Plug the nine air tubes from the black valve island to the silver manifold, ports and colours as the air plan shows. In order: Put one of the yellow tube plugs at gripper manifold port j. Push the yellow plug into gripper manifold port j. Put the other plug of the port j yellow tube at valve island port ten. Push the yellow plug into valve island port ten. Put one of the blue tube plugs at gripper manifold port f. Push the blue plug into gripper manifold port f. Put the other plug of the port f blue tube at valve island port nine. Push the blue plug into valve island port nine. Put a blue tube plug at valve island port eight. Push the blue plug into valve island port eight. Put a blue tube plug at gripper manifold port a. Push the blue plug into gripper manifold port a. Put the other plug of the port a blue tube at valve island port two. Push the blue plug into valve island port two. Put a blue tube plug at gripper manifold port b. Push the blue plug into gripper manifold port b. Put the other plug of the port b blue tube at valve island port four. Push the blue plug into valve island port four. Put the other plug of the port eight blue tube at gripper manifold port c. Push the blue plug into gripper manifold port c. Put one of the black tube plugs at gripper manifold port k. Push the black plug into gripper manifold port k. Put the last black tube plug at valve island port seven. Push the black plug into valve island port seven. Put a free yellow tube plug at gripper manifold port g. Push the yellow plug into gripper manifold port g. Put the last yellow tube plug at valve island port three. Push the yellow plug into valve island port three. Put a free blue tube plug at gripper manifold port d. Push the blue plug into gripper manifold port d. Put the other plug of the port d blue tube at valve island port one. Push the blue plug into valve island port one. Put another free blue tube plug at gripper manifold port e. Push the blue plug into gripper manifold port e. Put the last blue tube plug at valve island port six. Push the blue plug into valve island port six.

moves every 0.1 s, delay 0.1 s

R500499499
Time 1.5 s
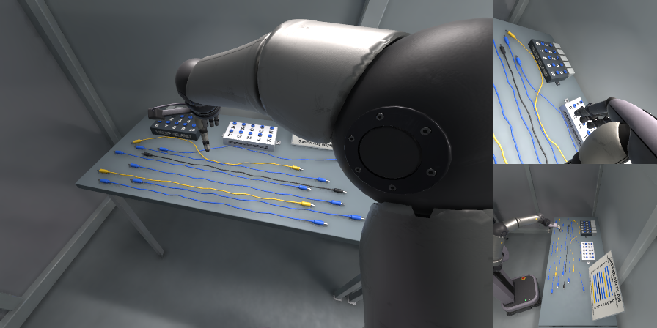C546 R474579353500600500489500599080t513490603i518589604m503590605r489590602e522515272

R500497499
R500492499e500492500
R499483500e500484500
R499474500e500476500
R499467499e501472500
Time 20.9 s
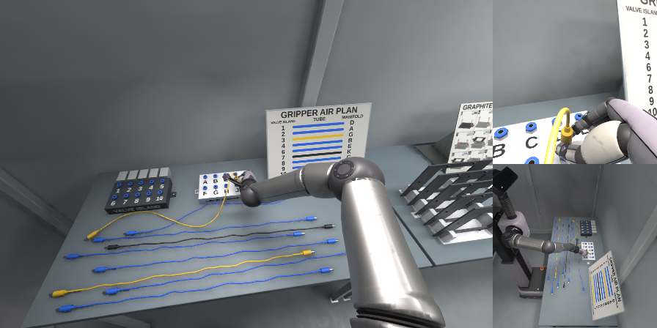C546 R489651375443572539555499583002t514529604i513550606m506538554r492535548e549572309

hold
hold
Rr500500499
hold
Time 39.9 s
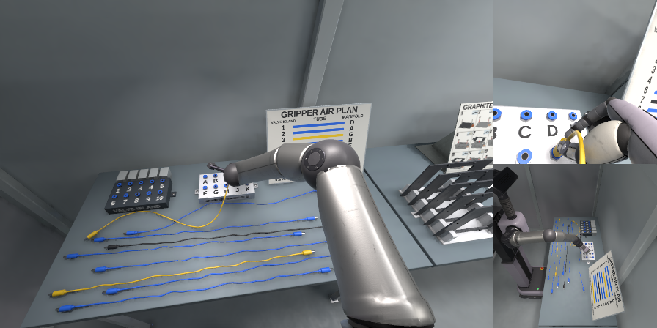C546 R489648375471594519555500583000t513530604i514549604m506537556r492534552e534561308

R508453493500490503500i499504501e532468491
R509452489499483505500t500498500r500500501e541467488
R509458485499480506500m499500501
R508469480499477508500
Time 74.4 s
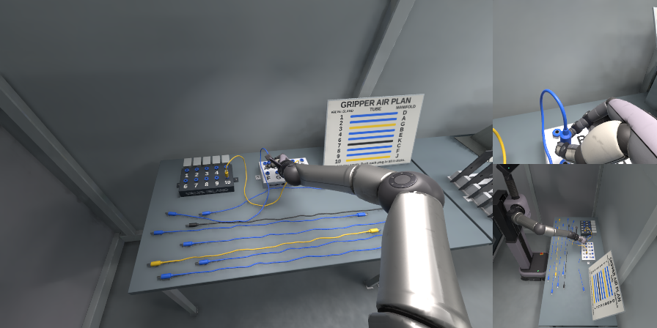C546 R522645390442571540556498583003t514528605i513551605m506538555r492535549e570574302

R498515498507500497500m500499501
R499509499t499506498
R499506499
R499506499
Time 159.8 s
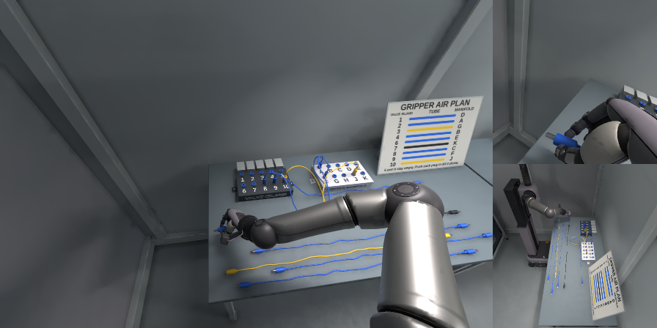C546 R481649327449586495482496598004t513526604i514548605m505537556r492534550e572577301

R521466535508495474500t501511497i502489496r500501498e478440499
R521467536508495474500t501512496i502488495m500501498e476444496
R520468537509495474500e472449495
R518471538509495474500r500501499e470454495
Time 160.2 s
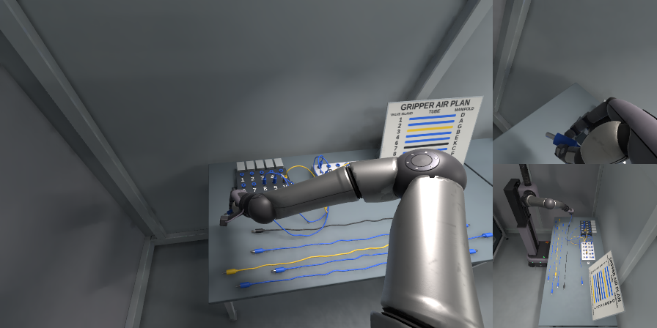C546 R488640337474596500476493597003t513527604i513548605m506537554r492535548e567558301

R517474539509495474500t501511497i502490497e467460495
R515478541508496474500t501510497i501491497e464469497
R514481543508496474500t501506499i501495499e462477499
R511485546508495474500t501504499m500499501r500500501e460486502
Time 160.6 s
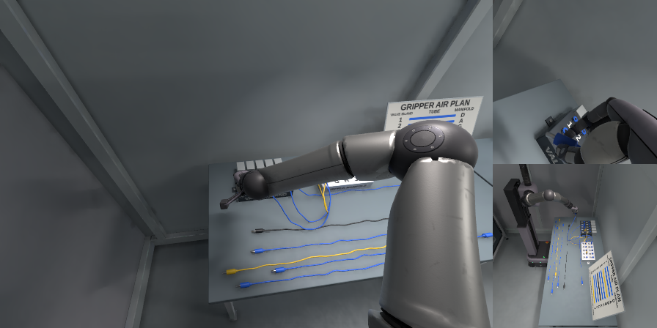C546 R495631351503599510468492594004t513527604i513549605m506538553r492536547e555543300

R510489548508495474500t501506499i501493498r500499501e459494505
R508493549508495474500t500508498i501492497e459502508
R508496550509495474500t500509497i501490496
R507499549509495474500t501511496i502490496r500501500
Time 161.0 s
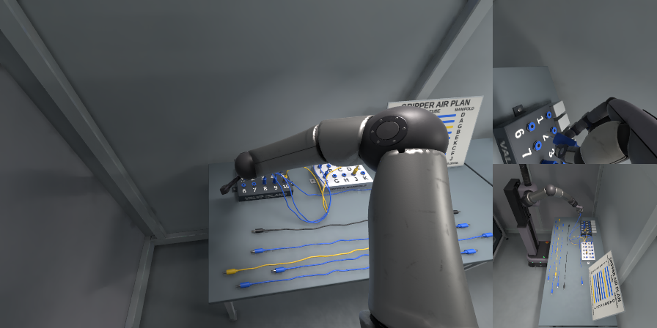C546 R499628364526595517462494592004t514526604i513549606m506537553r492536548e546541301

R507502548509495474500t501512496i502489496m500501499
R505510545508495475500i502488496r500501499
R504518540508495478500
R503529532506496483500
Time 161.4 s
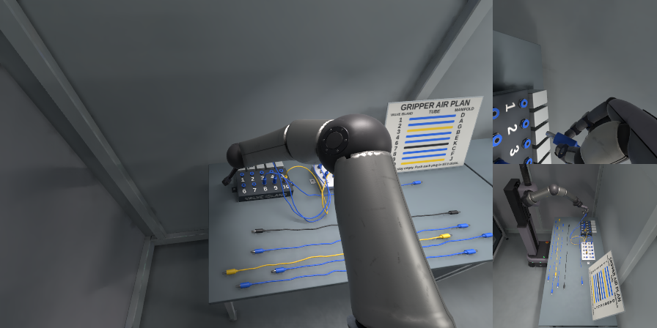C546 R502629379549583527456497590003t514527604i514548605m506538553r492537547e534547304

R502536524505497488500
R500537516503498492500
R499533509502499495500
R499523504
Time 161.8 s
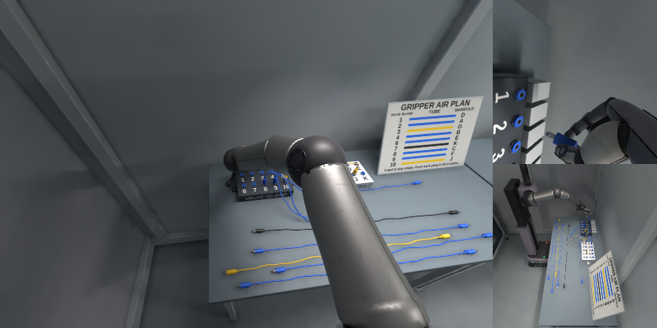C546 R504638389560573533453500588003t514527604i513548605m506538553r492537547e526559307

Rt500508498i501492497
Rt500505499i501495498m500500501
Rr500499501
Rm500499502r500499502
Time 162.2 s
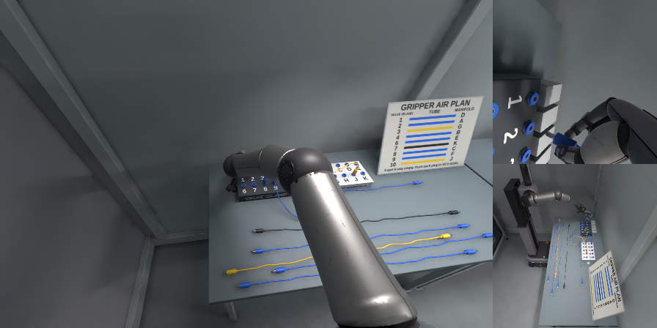C546 R503644390562571534452500588004t514526604i513548605m506538553r492537547e524565308

hold
hold
R499506500503500493500
R499512500505500488500
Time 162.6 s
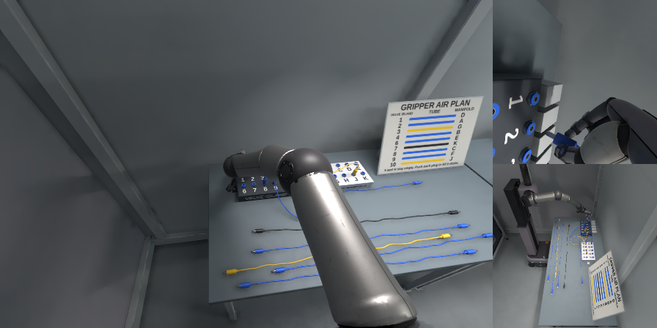C546 R503644390562571534452500588004t514526604i513549605m506537555r492536549e524566308

R498515499505500487500
R498513499
R498510499
R500507499
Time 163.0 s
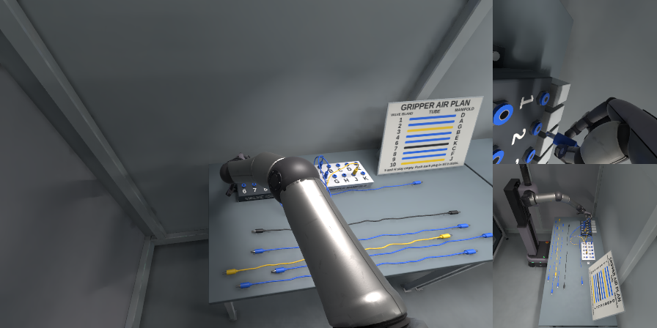C546 R503647390569562536452502588004t514526604i513549605m506537555r492536549e520571307

R500507499
R500505499
R499505499
R499504499
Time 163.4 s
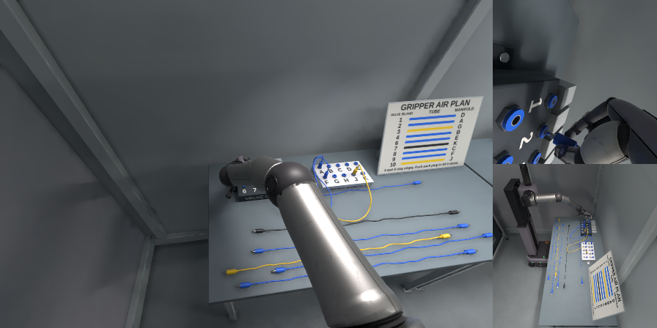C546 R503650390570561537452502588004t514526604i513549605m506537555r492536549e519573307

hold
Rt501507498i501494498
R500502499t502508498i501492498
Rt502510497i501491497m500500499r500500499
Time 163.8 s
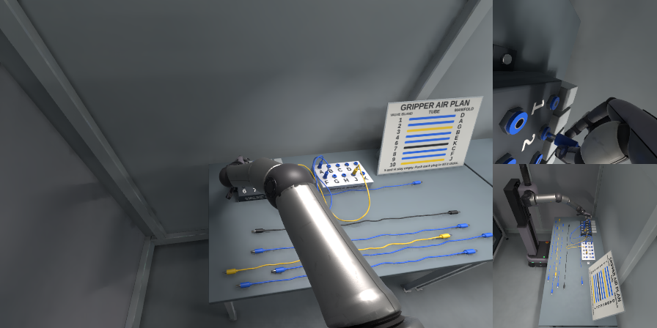C546 R503650391570561537452502588004t513526604i513549605m506537555r492536549e518574308

Rt502511497i501490497m500501499
Rt502512496i502489496
Ri502488496m500501499r500501499
Rt503512496m500500499
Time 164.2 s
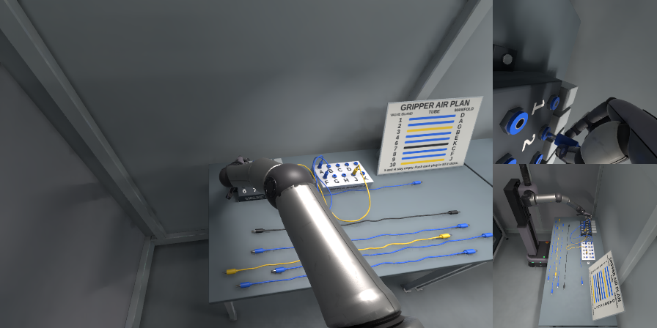C546 R503651391570561537452502588003t513527604i513549605m506538554r492536548e518574308

R500500499
R500497499
R500496498501500501500
R499496496504500501500
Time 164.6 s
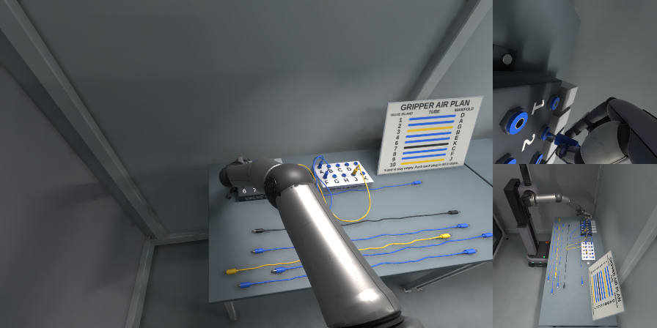C546 R503650390570561537452502588003t514527604i513549606m506538553r492537547e519574307

R499497496506500501500t501509498i502491497
R498498496t500505499i501494498
R499500498t500504499i501495498m500500501r500499501
R500502499m500499502
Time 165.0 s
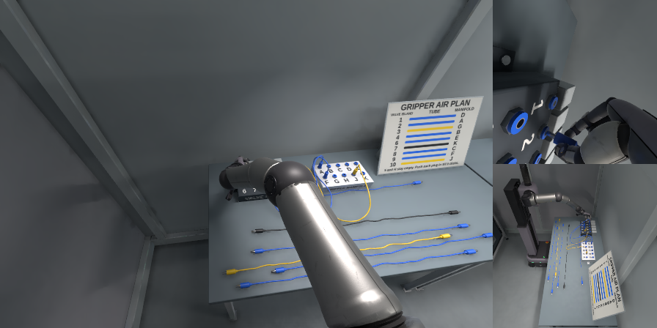C546 R503650390569560539452498588004t514527604i514549606m506538553r492537547e518573307

R500504499r500499502
R500504499
hold
R500503499t501507498i501494498
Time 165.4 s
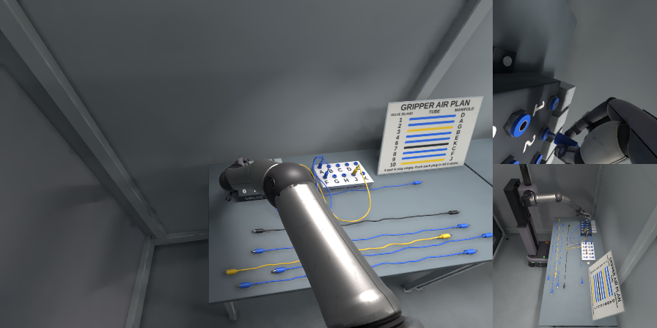C546 R503650390569560540452496588004t514526604i513549605m506537555r492535549e518574307

Rt501508498i501493498r500500499
Rt501509497i501491497m500501499
Rt502510497i502490497
Rt502511496i502488496r500501499
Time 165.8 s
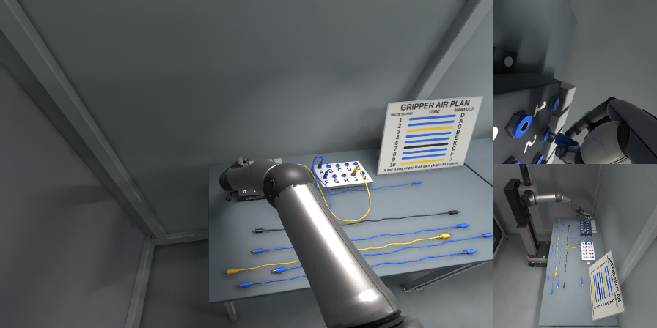C546 R503651390569560540452496588003t513527604i513549605m506537554r492535548e518574307

Rt502512497m500500499
R500500499
R500498499
R500496500497500499500
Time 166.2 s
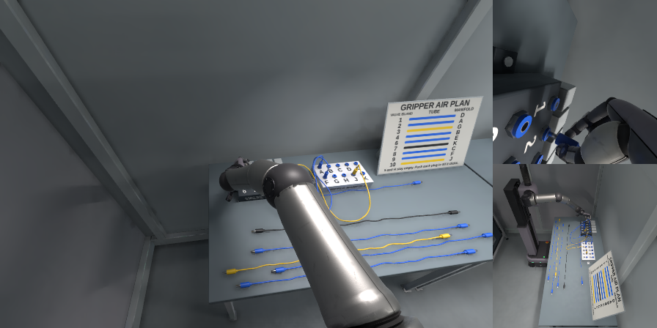C546 R503651390569560540452496588003t513528604i513549605m506538553r492536548e518574307

R500496501494500497500
R500497501494500496500t501508497i501490497r500500499
R500499500495500497500t501504498i501494498
R500501499m500500501r500499501
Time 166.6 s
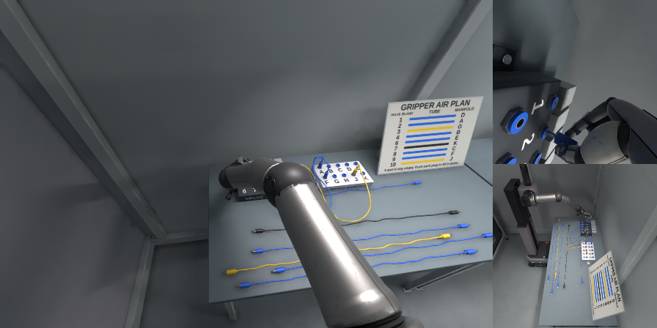C546 R503650390571560538452501588003t514528604i513549606m506538553r492536547e518573307

R500502499i501495498
R500503499t500506499m500500502
R500504499r500500501
hold
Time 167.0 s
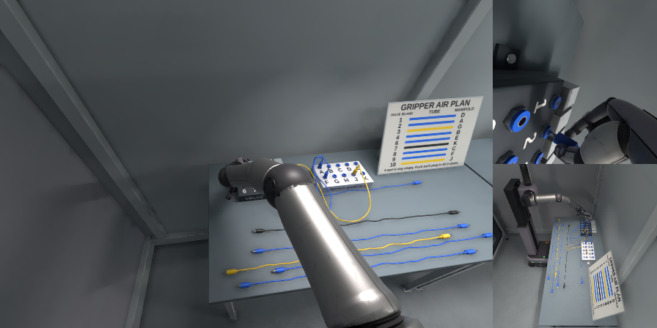C546 R503651390572560536452504588004t515526604i513549605m506538554r492535548e518574307

R499502499
Ri501494499
Rt501507498i501493498
Rt501508497i501491497m500500499
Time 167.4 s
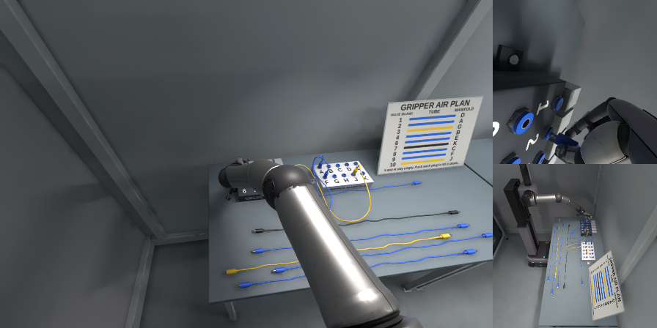C546 R503651390572560536452504588004t513527604i513549606m506538555r492536549e518575307

Rt501510497i501490497r500500499
Rt502511496i502489496m500500498
Rt502518494i503483493m500500499
R501501500t503521491i504479490
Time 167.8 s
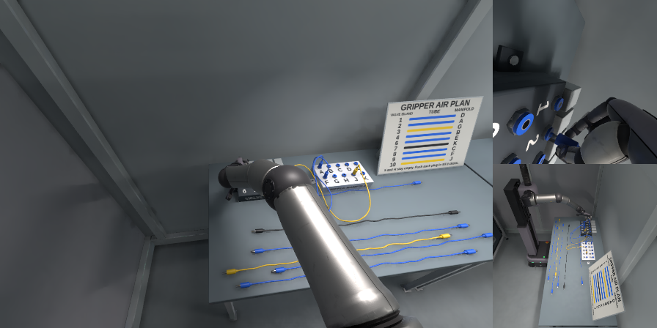C546 R503651390572560536452504588003t513527604i513549606m506538554r492536548e518575307

R501502500
R501504500t503521491i504479490r499501499
R500506499t503521492m500500499
R499508499
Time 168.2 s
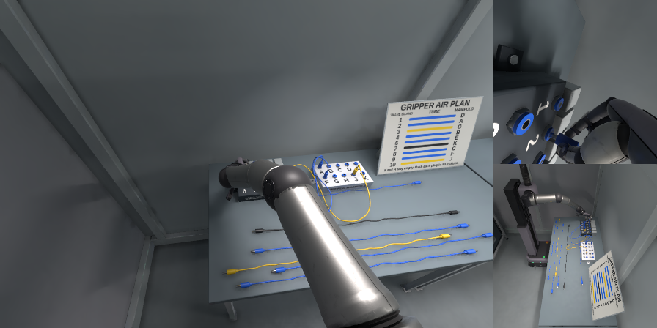C546 R503652390572560536452504588002t513528603i514548605m506538553r491536547e518576307

hold
R500505499
hold
hold
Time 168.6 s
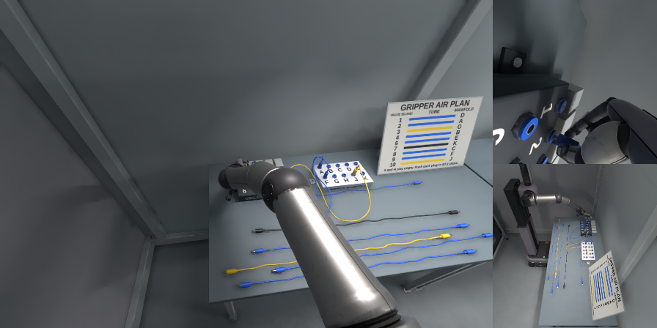C546 R503653390572560536452503588002t512528604i514548605m506538553r491537547e517577307

R500502499t503514495i502486494
R501500499499500501500t501503499i501496499
R502497500496500507500t500499500i500501500
R503494501493500514500t500497500i500502500
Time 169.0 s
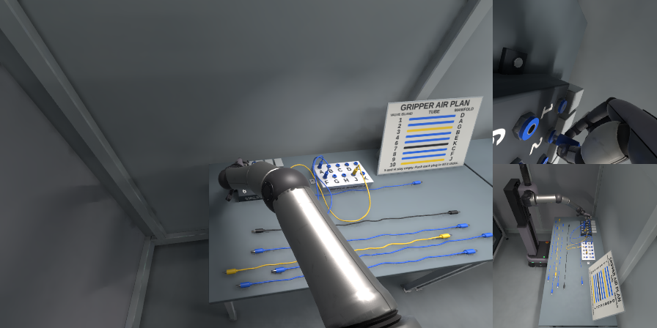C546 R503653390571560536452504588003t512528604i513550606m506538553r491537547e518576307

R504491501490501521500t501497500i500503500
R504489501489501524500
R503488501488501525500t500498500
R503488501488500525500t500500501i500502500m500499504r500499503
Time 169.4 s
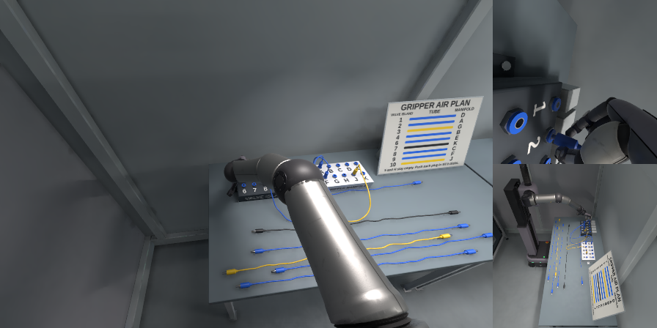C546 R504651390558576529452503588008t513524604i513552606m506538553r491537547e526570309

R503488501488500525500m500498506r501498505
R503488502489500525500i499502500m500498506r501498505
R503489501489500526500r500498505
R503489502489501524500r500499504
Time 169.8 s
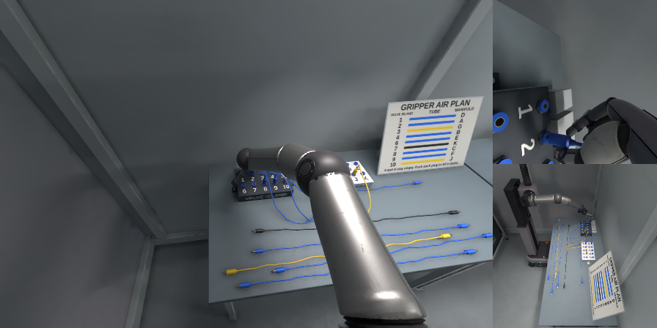C546 R504649390536592518452502588008t512524605i513555606m506535558r492534552e537568309

R503492501492500518500t500499500m499500502
hold
R500497500498500505500
Rm500501501
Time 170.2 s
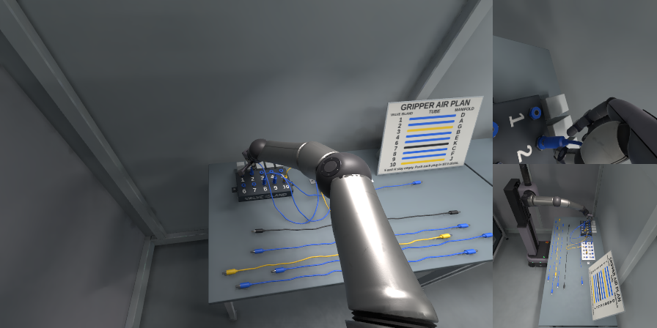C546 R504647391519598510452500588009t512524605i512555606m505535560r492534555e543570309

Rm500501501
R500499499m500501501
Rt500505500i501494500m500501502
R500499498t500506500
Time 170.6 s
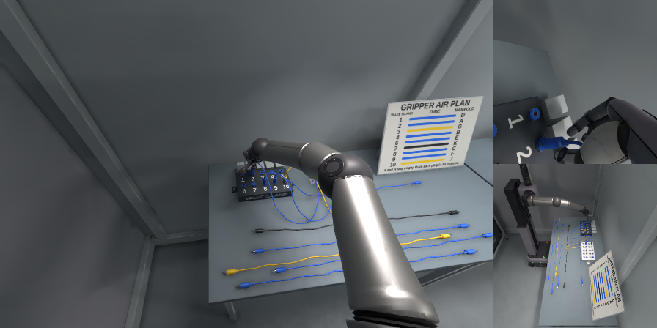C546 R504647391518598509452500588009t512524605i512555606m505536561r492534555e543570309

R500499497t500506500i501493500
Rt500503499i500496499
R500500498t501507498i501492498m500500499r500500499
R500502498t500501500i500499500m500499500r500500501
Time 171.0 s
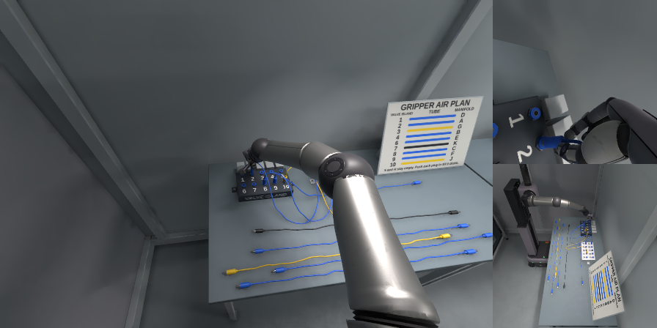C546 R504647390518598509452500588000t513530604i513548605m505537562r492534555e544570309

R499504499i500499500m500500501
R499509498t500505498i501494498m500500499r500501500
R500515498t501508497i502492497m500500498r500500497
R500518499m500500497
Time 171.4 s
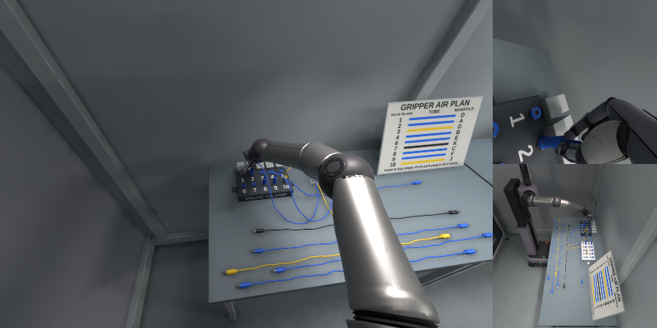C546 R504647391517598510452500588000t512530605i513547605m505536562r492534556e543570310

R501519499t501507498i501493498m500500497r500500498
R501518499r500500498
Rm500500497r500500498
R501510498r500501498
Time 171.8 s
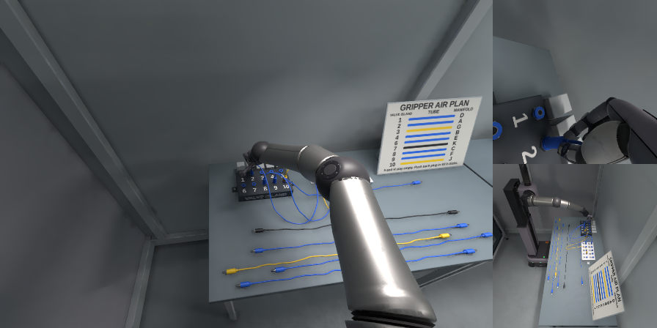C546 R504649392517598511452499588000t511530604i514546605m505537559r492534552e543572311

R501506498
Rr500501499
hold
R501506498m500501499r500500499
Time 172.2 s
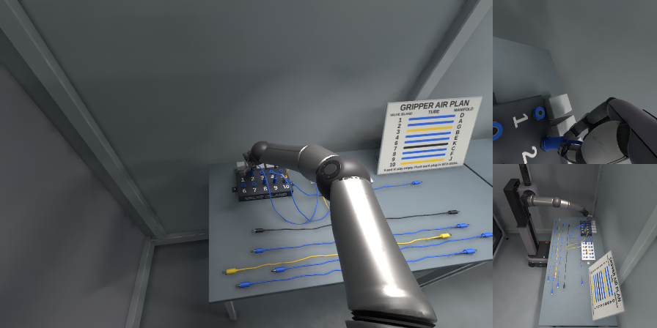C546 R504649391517598510452499588000t511530604i514546605m505537557r492535550e543572310

hold
Rm500500498r500500499
R501506499i501494498
Rt502506499m500500499
Ri501495498
Rt502505499m500500501
R501503499t501503499i500499499m500500502r500500501
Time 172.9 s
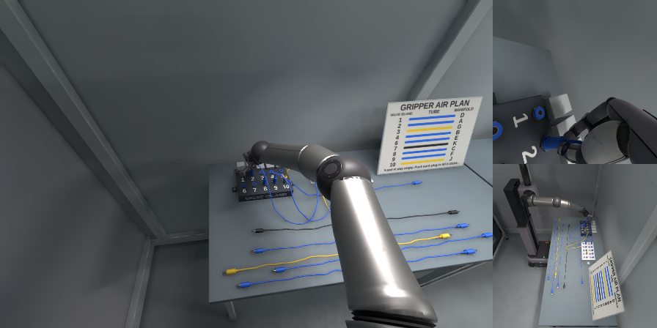C546 R504649391517598510452499588000t512530604i514546605m505537555r492535549e543572310

R500499499t501497500i499505500m500501503r500499504
R499490498t501493500i499509500m500499505r500499505
R496477497t501492500i499509500m500500504r500499505
R493461496501501499500i499508500m500500502
R493449492501503498500i500503500m500500502
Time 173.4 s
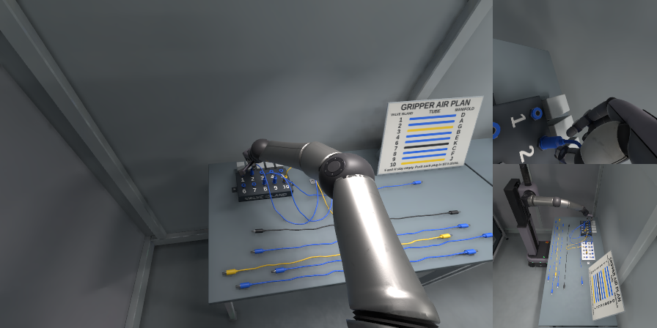C546 R504646390517598509452500588009t513524604i513555605m505537560r492534554e543570309

R506449486501506497500t500499500
R523456480501507497500i500499500
R542470474501508497500m500500501
R555482471501507497500t500501500
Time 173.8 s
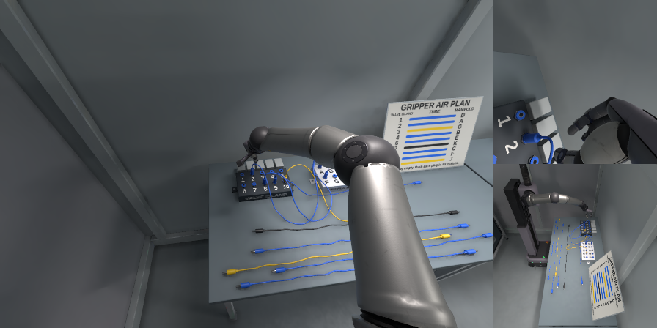C546 R507632386521597510457500590011t513522604i513556605m505537562r492534555e547558307

R562491468500507497500
R564495468500507497500
R563497468500507497500
R560497470500506497500
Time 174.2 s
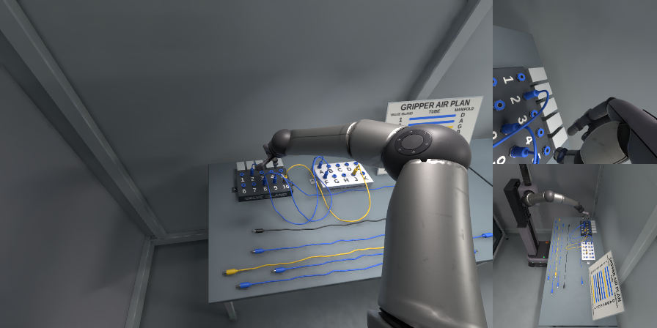C546 R525628378524597509464500593010t513523604i513556605m506537562r492534555e559548300

R554498472500506497500
R546498476500505498500
R531499483
R517499490500502499500
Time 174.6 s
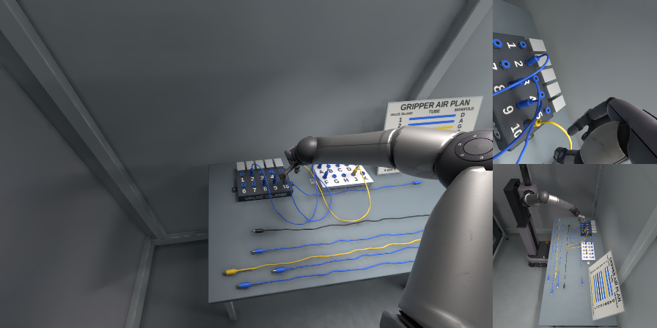C546 R543628369527596508470501595010t513523604i513556605m506537562r492534555e573544291

hold
hold
hold
hold
B499498500
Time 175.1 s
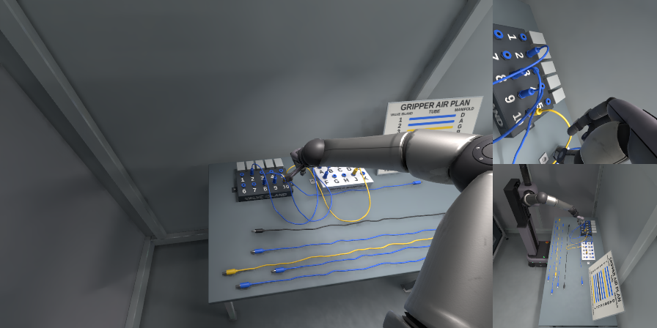C546 R545628368528596508471501596010t513523604i513556605m506537562r492534555e575544290

B498491500
B496482500
B493471500
B490462500
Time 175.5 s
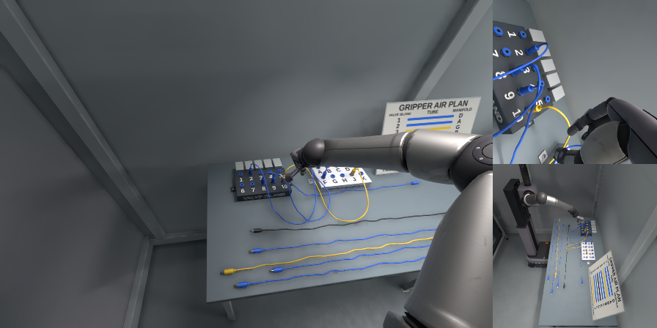C546 R546628368528596508471501596010t513523604i513556605m506537562r492534555e576544290

B488453501
B486446501
B485440500
B483436500
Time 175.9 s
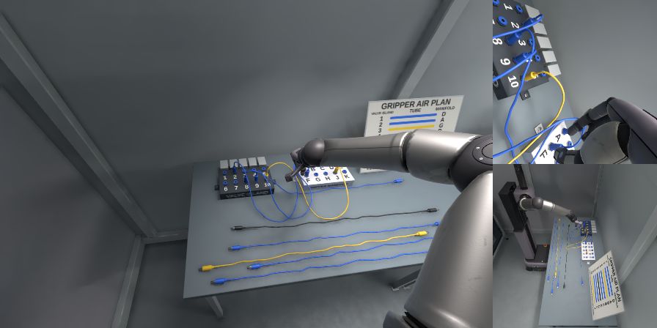C546 R545628368528596507471501596010t513523604i513556605m506537562r492534555e575544290

B483432500
B482430501
R499499499 B482430501
B482431501
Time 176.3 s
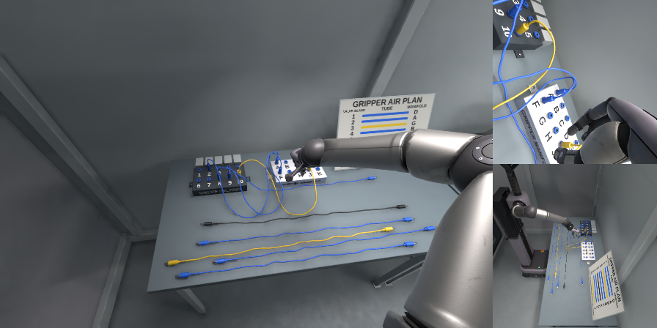C546 R545628368528596508471501596010t513523604i513556605m506537562r492534555e578544290

B483433500
B484437500
B485442500
B487449500
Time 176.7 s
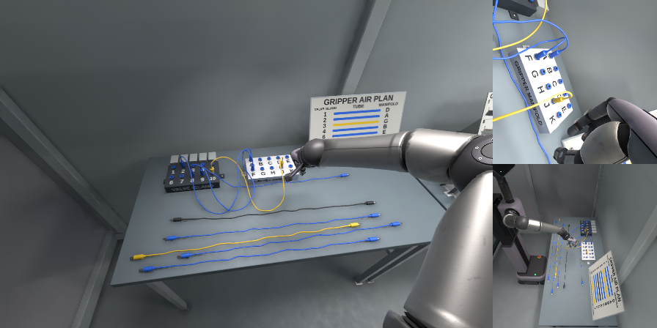C546 R544628368528596508471501596010t513523604i513556605m506537562r492534555e577544290

B489457500
B492466500
B494475501
B496485501
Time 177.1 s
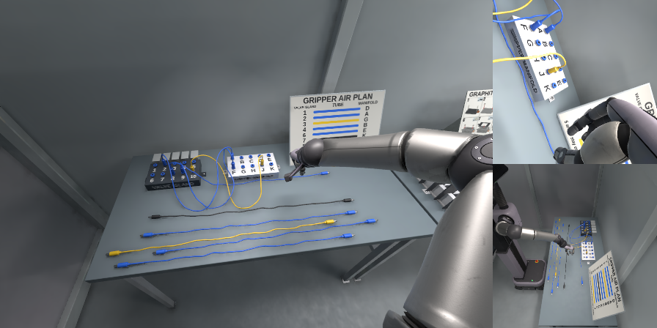C546 R544628368528596508471501596010t513523604i513556605m506537562r492534555e574544291

hold
hold
hold
hold
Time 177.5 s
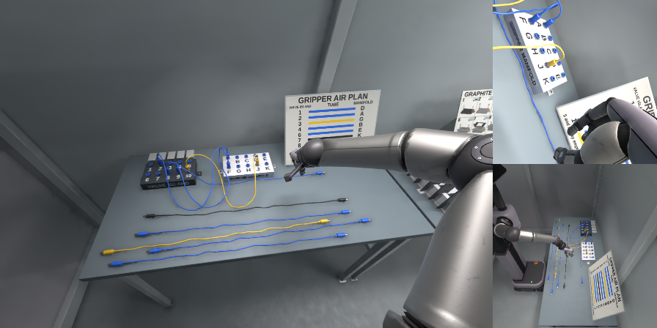C546 R544628368528596508471501596010t513523604i513556605m506537562r492534555e574544291

hold
hold
hold
hold
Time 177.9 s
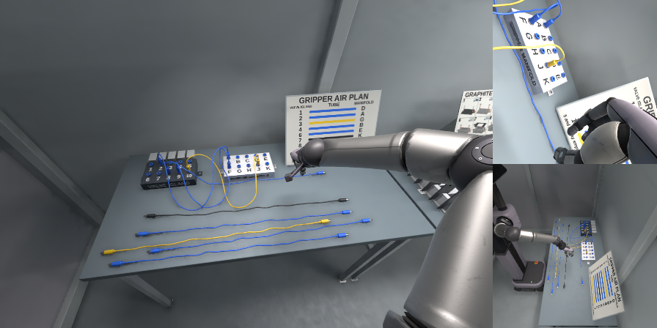C546 R545628368528596508471501596010t513523604i513556605m506537562r492534555e574544290

R512503493500502499500
R526508487500503498500
R543514479501505498500
R553517474501507497500
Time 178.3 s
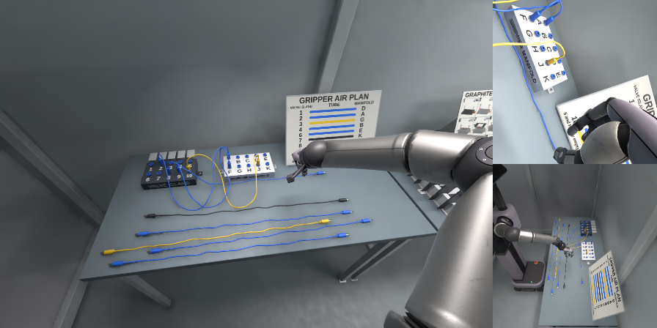C546 R548629367529596507472501596010t513523604i513556605m506537562r492534555e576544289

R560519471501508497500e539516471
R562520470501508496500e539519468
R563521469501508496500e539522464
R563522470501508496500e536524463
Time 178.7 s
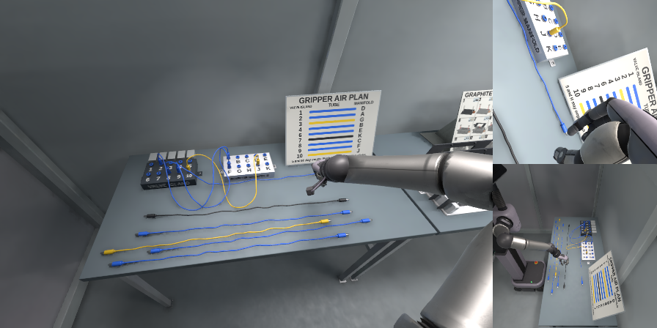C546 R567635358532594506480501598010t513523604i513556605m506537562r492534555e590550279

R559526472501508496500
R553531475501507497500
R541536482500506497500
R530538488500504498500
